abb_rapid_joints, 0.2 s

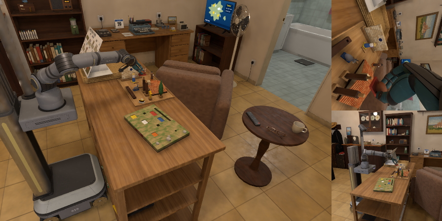R joints 62 55 79 91 -34 29 -73, 620 -6 188, 57 -13 -81, 32 94 8, 18, tips 13 23 105, 18 53 105, 3 53 105. Torso joints 508. Base. Camera 192 -1170 752, 39 72 -58, 89 -45 4
MoveAbsJ [62.3,55.4,79.0,91.3,-33.7,29.5,-73.2], vmax, fine, tool0;
g_MoveTo 17.9;
Set_thumb [12.9,22.6,104.5];
Set_index [18.1,53.3,105.5];
Set_middle [3.3,52.8,105.5];
Set_torso [507.7];
Set_base [0.0,0.0,0.0];

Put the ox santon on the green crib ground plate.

MoveAbsJ [67.3,46.9,74.8,96.1,-32.8,21.3,-63.3], vmax, fine, tool0;
g_MoveTo 2.9;
Set_thumb [13.0,27.6,103.6];
Set_index [18.0,51.7,104.4];
Set_middle [3.4,50.4,104.6];
Set_base [0.2,-0.1,0.0];
